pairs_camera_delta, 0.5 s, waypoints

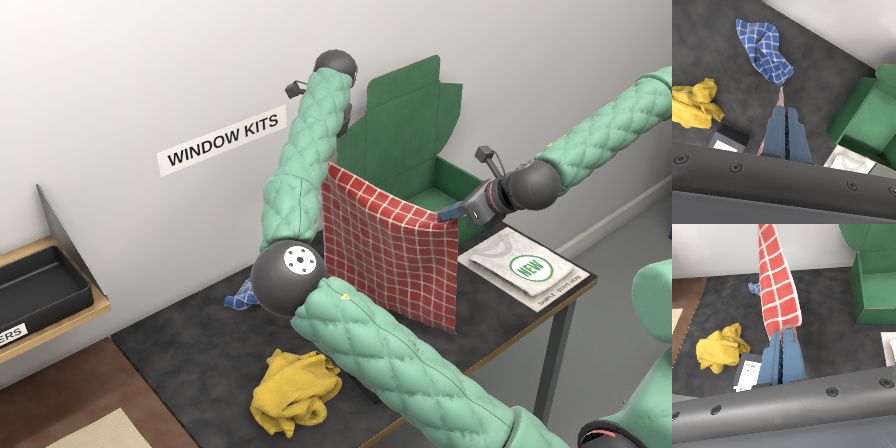R 218 -21 1464, -63 22 75, 59 -49 64, 2. L -33 -147 1601, -15 72 68, 60 -48 64, 1. Base. Camera 1223, -2 -81 -59

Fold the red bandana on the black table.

R: position x=+5 y=+18 z=+22 rotation rx=-0.1 ry=-0.1 rz=+0.0 grip=-2 | L: position x=+5 y=+12 z=+18 rotation rx=-0.1 ry=+0.0 rz=+0.1 grip=-1 | base forward=+0 left=+0 turn_left=+0.0
